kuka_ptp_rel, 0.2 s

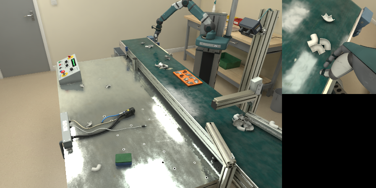R joints 89 44 90 39 51, 103 -562 961, 47 28 -84, -62 -57 -54, 3, tips 18 24 125, 20 44 119, 5 40 64. Torso joints 714. Base. Camera 2286 436 1774, -74 -41 -53, -48 88 0

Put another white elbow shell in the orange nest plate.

PTP_REL {A1 3.58, A2 4.82, A3 -9.31, A4 4.52, A5 0.74}
GRIP(3.3)
